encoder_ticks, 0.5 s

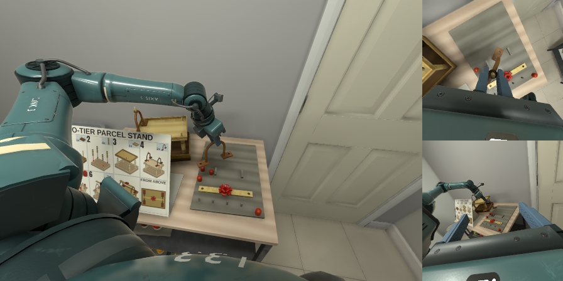R joints 1 27 37 133 -69 83 -26, 343 -234 1201, 45 89 -7, 88 -45 -12, 110. L joints 106 67 -114 115 -100 61 35, 476 285 1030, 35 -10 -93, -27 -96 0, 18. Torso joints 473. Base. Head 34 40. Camera 99 48 1410, 63 43 -65, 56 -83 0
2059,2354,2474,3566,1258,2994,1749,110,3256,2808,753,3356,905,2744,2449,18,473,0,0,2048,2438,2507

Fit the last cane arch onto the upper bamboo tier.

2059,2354,2474,3566,1257,2994,1749,110,3286,2878,779,3336,886,2836,2590,0,473,0,0,2048,2436,2506
